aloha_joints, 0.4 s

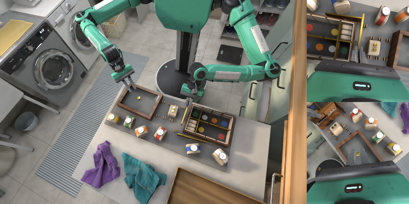R joints 79 47 -80 107 -98 57 2, 627 -111 197, 32 51 -80, 85 -53 0, 18. L joints 49 44 -57 120 -143 89 61, 591 202 116, 54 0 -84, 1 -100 1, 4. Torso joints 593. Camera 945 240 884, -36 -27 -89, -39 91 -12
[0.858, 0.773, -0.997, 2.093, -2.495, 1.558, 1.061, 0.04, 1.374, 0.815, -1.393, 1.876, -1.714, 0.990, 0.032, 0.16, 0.593]

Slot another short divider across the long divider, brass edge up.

[0.804, 1.016, -0.932, 2.088, -2.375, 1.367, 0.943, 0.00, 1.374, 0.815, -1.393, 1.875, -1.714, 0.991, 0.032, 0.16, 0.593]
